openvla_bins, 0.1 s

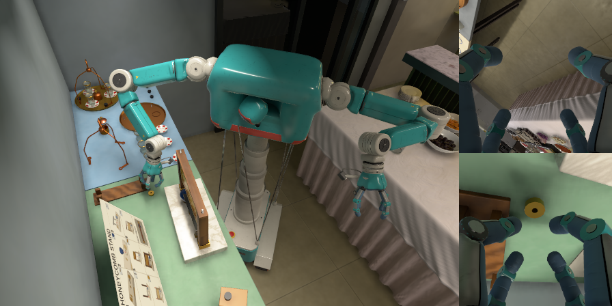R -361 139 1358, -24 82 52, -10 52 -85, 40, tips 0 -27 123, 26 0 123, 0 27 123, -27 0 123. L 446 181 940, 3 98 19, -37 -17 91, 82, tips 0 48 123, 48 0 123, 0 -47 123, -48 0 123. Base. Camera 1160, 4 -70 -71

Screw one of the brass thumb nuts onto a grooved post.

127 133 132 137 134 123 81 128 128 128 128 128 128 128 128 128 128 128 128 128 128 128 128 128 128 165 128 128 128 128 128 128 128 128 128 128 128 128 128 128 128
